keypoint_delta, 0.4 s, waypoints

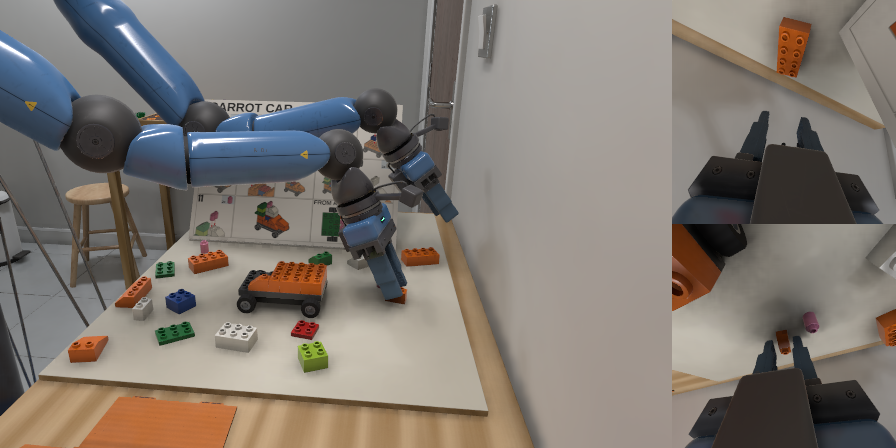R 97 361 671, 41 90 -14, 33 0 94, 26. L 204 291 838, 60 80 0, -16 11 98, 42. Base. Camera 396, 1 36 93, 100 -1 0

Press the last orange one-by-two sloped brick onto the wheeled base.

R500505500500499500499500501 L500500499 B500500500
